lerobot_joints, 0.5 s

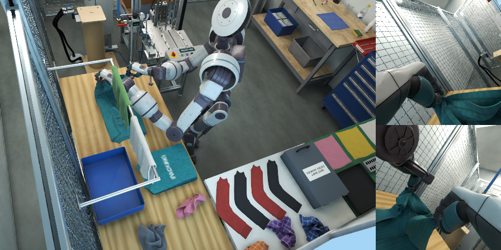R joints 36 10 -55 118 -39 -90 57, 614 76 190, 54 -10 -84, 82 -15 55, 0, tips 23 52 152, 31 71 155, 6 66 153. L joints 30 25 -13 108 22 -44 9, 782 196 189, 55 -15 -82, -79 21 -57, 0, tips 18 -48 154, 30 -63 155, 5 -64 154. Torso joints 538. Base. Camera 196 1384 1669, -4 -57 -82, -96 -20 19
{"right_j1.pos": 35.6, "right_j2.pos": 10.0, "right_j3.pos": -55.4, "right_j4.pos": 118.4, "right_j5.pos": -39.1, "right_j6.pos": -89.8, "right_j7.pos": 57.4, "right_grip.pos": 0, "right_thumb_x.pos": 23.3, "right_thumb_y.pos": 52.0, "right_thumb_z.pos": 151.6, "right_index_x.pos": 31.3, "right_index_y.pos": 70.6, "right_index_z.pos": 154.8, "right_middle_x.pos": 6.1, "right_middle_y.pos": 66.3, "right_middle_z.pos": 152.7, "left_j1.pos": 29.7, "left_j2.pos": 25.0, "left_j3.pos": -13.3, "left_j4.pos": 107.9, "left_j5.pos": 21.6, "left_j6.pos": -44.3, "left_j7.pos": 8.7, "left_grip.pos": 0, "left_thumb_x.pos": 18.2, "left_thumb_y.pos": -47.7, "left_thumb_z.pos": 153.8, "left_index_x.pos": 30.2, "left_index_y.pos": -62.6, "left_index_z.pos": 154.9, "left_middle_x.pos": 4.9, "left_middle_y.pos": -63.8, "left_middle_z.pos": 154.4, "t1.pos": 538.4, "forward.pos": 0.0, "left.pos": 0.0, "turn_left.pos": 0.0}

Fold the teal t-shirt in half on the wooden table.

{"right_j1.pos": 35.6, "right_j2.pos": 9.8, "right_j3.pos": -55.6, "right_j4.pos": 118.3, "right_j5.pos": -39.4, "right_j6.pos": -89.9, "right_j7.pos": 57.3, "right_grip.pos": 0, "right_thumb_x.pos": 25.4, "right_thumb_y.pos": 78.1, "right_thumb_z.pos": 139.8, "right_index_x.pos": 29.1, "right_index_y.pos": 48.9, "right_index_z.pos": 145.5, "right_middle_x.pos": 6.5, "right_middle_y.pos": 59.3, "right_middle_z.pos": 149.3, "left_j1.pos": 29.5, "left_j2.pos": 25.1, "left_j3.pos": -13.1, "left_j4.pos": 108.0, "left_j5.pos": 21.8, "left_j6.pos": -44.2, "left_j7.pos": 8.7, "left_grip.pos": 0, "left_thumb_x.pos": 25.4, "left_thumb_y.pos": -83.9, "left_thumb_z.pos": 137.8, "left_index_x.pos": 28.6, "left_index_y.pos": -39.6, "left_index_z.pos": 143.7, "left_middle_x.pos": 6.6, "left_middle_y.pos": -52.2, "left_middle_z.pos": 148.2, "t1.pos": 538.4, "forward.pos": -11.5, "left.pos": 22.7, "turn_left.pos": 0.0}
